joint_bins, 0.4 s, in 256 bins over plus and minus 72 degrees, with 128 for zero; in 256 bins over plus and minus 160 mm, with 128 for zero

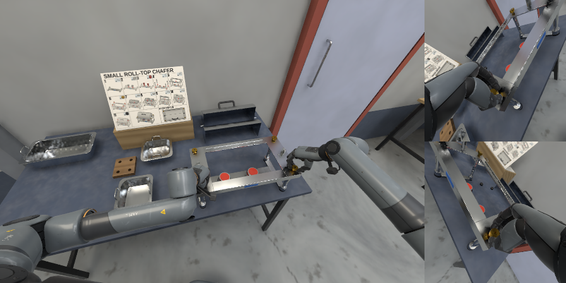R joints 21 53 -23 93 75 -60 -33, 589 -299 188, -1 -1 -100, 64 77 -1, 16, tips 16 33 122, 25 66 124, 6 64 124, -13 41 62. L joints 20 49 -60 127 6 -72 66, 456 85 188, 0 1 -100, -98 18 0, 13, tips 18 -35 122, 25 -60 123, 6 -68 125, -13 -40 64. Torso joints 802. Base. Camera 130 8 778, 70 8 -71, 12 -99 0

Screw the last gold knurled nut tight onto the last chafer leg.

113 112 129 144 49 124 230 4 128 121 132 128 131 129 128 131 129 128 129 125 154 154 116 126 194 178 45 0 127 133 130 128 126 129 128 127 128 128 128 125 129 128 128 128
